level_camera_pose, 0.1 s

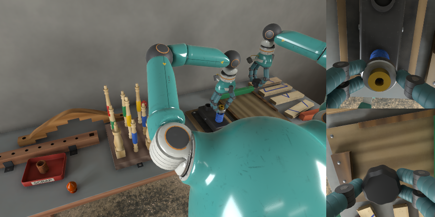R 456 536 918, 0 100 0, -25 0 97, 37, tips 0 -28 145, 12 26 146, -12 27 146. L 268 601 797, 1 100 1, 93 -1 36, 35, tips 0 26 145, 12 -25 146, -12 -27 147. Base. Camera 742, 0 61 79, 100 0 0
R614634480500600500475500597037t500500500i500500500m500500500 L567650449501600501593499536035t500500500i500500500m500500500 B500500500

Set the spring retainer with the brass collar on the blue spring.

R614634480500600500475500597023t500525491i500480494m500478493 L567651449501600501593499536020t500483495i500513496m500515496
